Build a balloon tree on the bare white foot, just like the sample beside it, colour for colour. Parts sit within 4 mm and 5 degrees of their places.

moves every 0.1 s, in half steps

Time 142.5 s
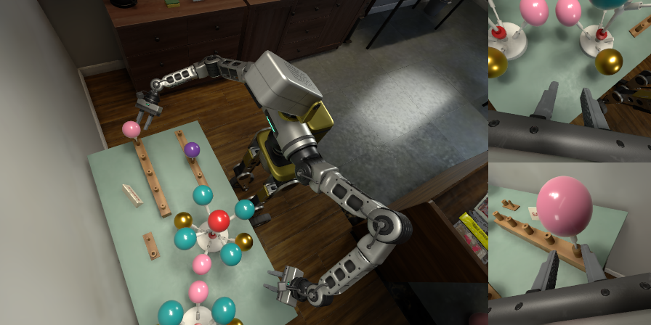C563 R415767416467553422408500539036e499719482 L562741251449584520536500593036e620644281

R487504491
hold
hold
R493512483
R486524466
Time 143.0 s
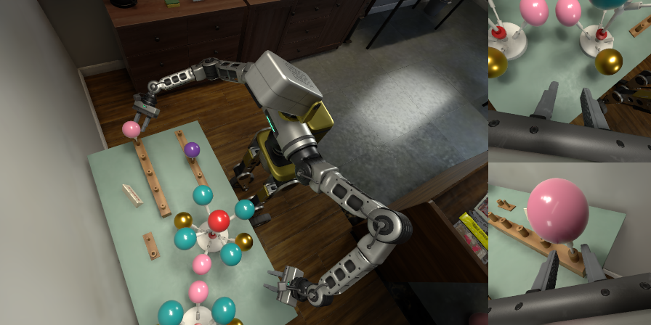C563 R413768414467554423408500539036e497720478 L562741251449584520536500593036e620644281

R483528458
R484524465502500501500
R488516476
R492512485
R497506492
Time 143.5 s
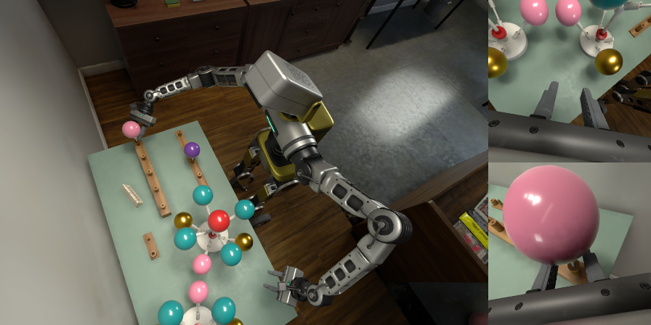C563 R409774405467554423408499539036e493723469 L562741251449584520536500593036e620644281

hold
hold
hold
R500500500500500500464
hold
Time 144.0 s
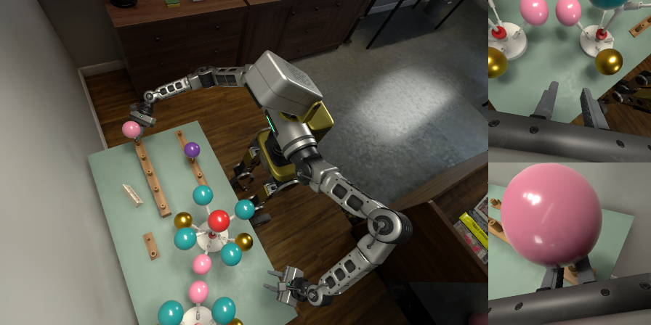C563 R409774405467554423408499539013e493723468 L562741251449584520536500593036e620644281

hold
hold
hold
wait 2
R499484502
R499468502
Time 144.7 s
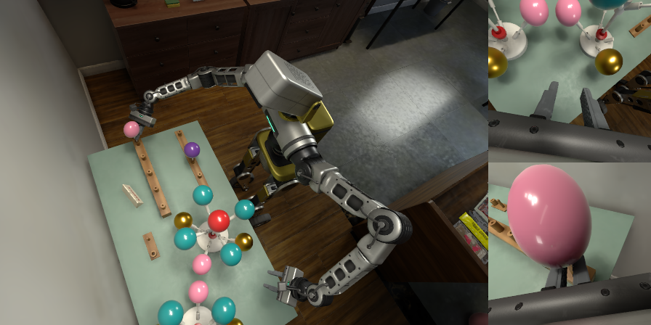C563 R409773405467554423408499539010e493722469 L562741251449584520536500593036e620644281

R500456500
R502454496500498500500
R508452488498492504500
R519454476496484507500
R537460458495478509500
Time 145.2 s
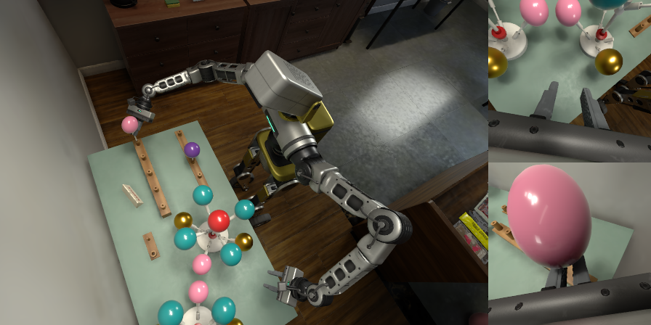C563 R411761403470552420406497534010e493718474 L562741251449584520536500593036e620644281

R551468443495474511500
R563478433495470513500
R569484427495468515500
R572488429493466514500
R573490432494466512500
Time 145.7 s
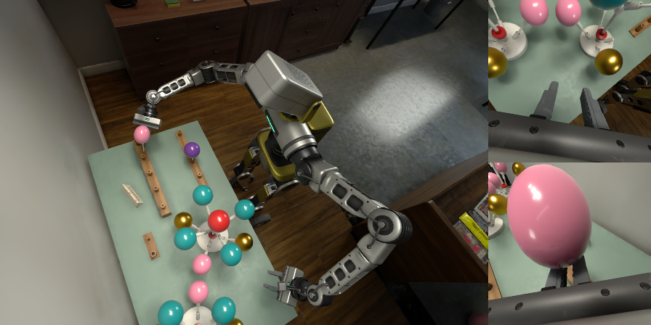C563 R428755385487546412401486507010e494720474 L562741251449584520536500593036e620644281

R574494434495466513500
R575498437495466515500
R575500442493468514500
R574502443493468514500
R573504445495466515500
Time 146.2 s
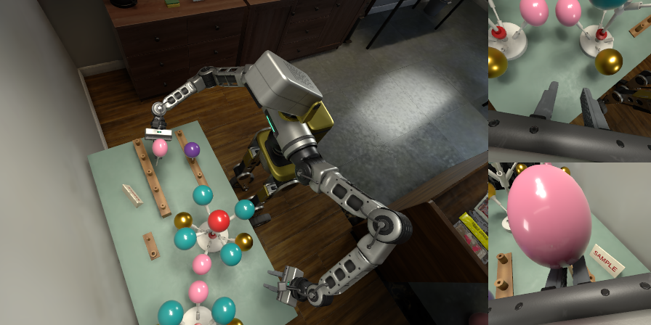C563 R448755369509540409406473479010e494724469 L562741251449584520536500593036e620644281

R575506446495466515500
R576506447495466515500
R577508450495466513500
R575510451495468513500
R576512453493468514500
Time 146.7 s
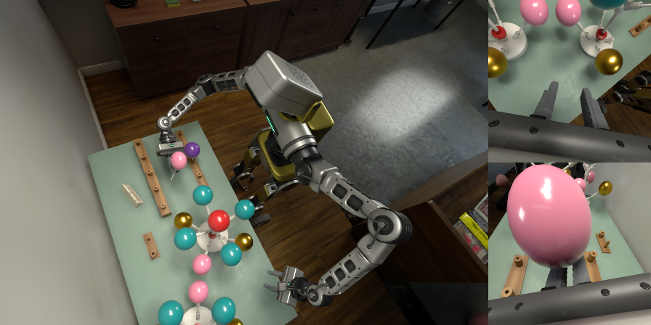C563 R468757355531539413422459453010e494728460 L562741251449584520536500593036e620644281

R577514454493468514500
R579516455495466515500
R579516455495466515500
R580518458495468513500
R582520459495468513500
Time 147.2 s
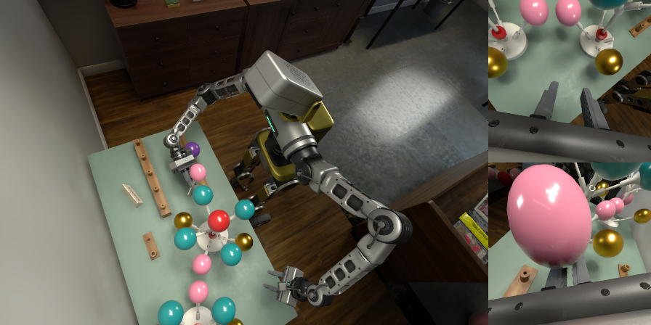C563 R489761343551540424446447435010e494732449 L562741251449584520536500593036e620644281

R583522457495468515500
R583526457495468515500
R583528457495468515500
R580530458495468513500e518514435
R575532459495470513500
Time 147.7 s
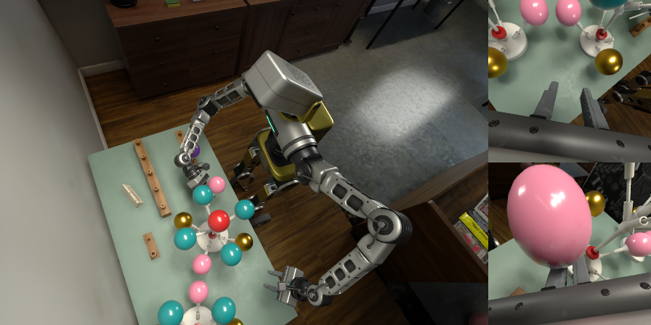C563 R511768331566544440475437426010e496735433 L562741251449584519536500593036e620644281

R563534465496474512500
R548534468497480510500
R525532472496486507500
R508528475498492504500
R499518484499496502500
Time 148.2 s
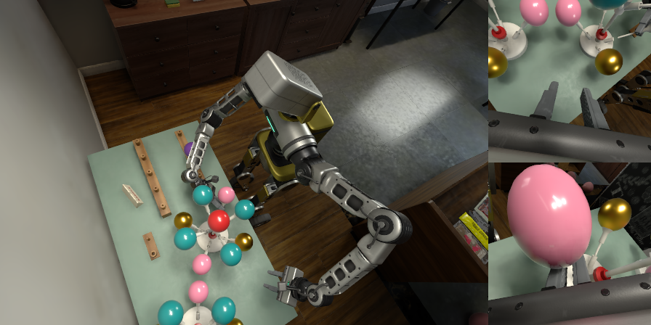C563 R522776323573548451493434425010e501736418 L562741251449584520536500593036e620644282

hold
hold
hold
hold
R499502497
